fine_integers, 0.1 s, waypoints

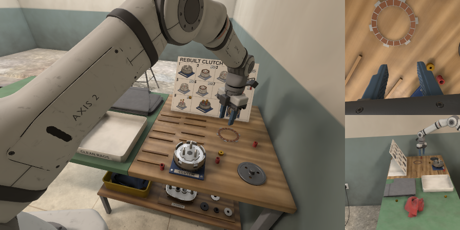R 503 -511 944, 0 0 -100, -93 -37 0, 43. Base. Camera -28 -242 1333, 82 -7 -57, -7 -100 3
50290,-51142,94444,25969,-17617,-25,4326,0,0,0

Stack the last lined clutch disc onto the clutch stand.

53645,-55700,88147,26487,-16893,95,4326,1,-1,0
